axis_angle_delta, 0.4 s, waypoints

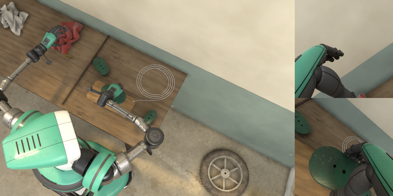R 453 10 195, 0 4 -100, 100 2 0, 83, tips 15 -3 124, 21 96 125, 4 94 125, -13 96 121, -28 93 108. L 613 477 220, 75 -12 -65, -64 10 -76, 96, tips 15 12 123, 21 -106 124, 4 -106 125, -13 -107 122, -28 -104 102. Base. Camera 3 -422 1776, 31 14 -94, 49 -87 3

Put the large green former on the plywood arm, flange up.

right position: 0.1 2.9 -0.3; rotation: -0.04 -0.05 1.00 0.5; gripper: 6.8; thumb: -0.1 1.6 0.1; index: 0.0 -0.8 0.1; middle: 0.0 -0.4 0.0; ring: 0.0 -0.3 0.1; little: 0.0 0.0 0.0
left position: 0.0 0.0 0.0
base: 0.0 0.0 0.0
